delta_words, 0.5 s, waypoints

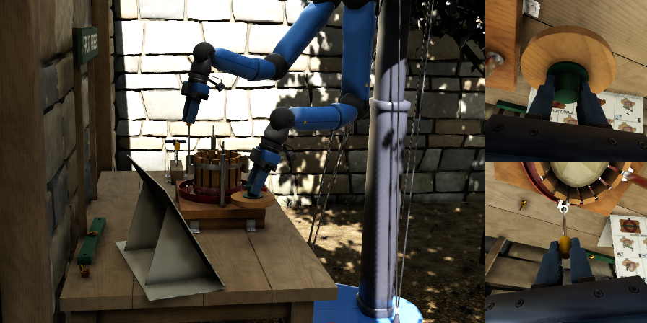R -172 314 2065, -21 97 -15, 62 1 -78, 16. L 41 480 1809, -37 92 -14, 34 0 -94, 33. Base. Camera 642, 0 21 98, 100 -2 0

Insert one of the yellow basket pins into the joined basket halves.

R down 62 away 1 tipaway 0 close 16 L up 1 tipaway 0 close 33 B500500500
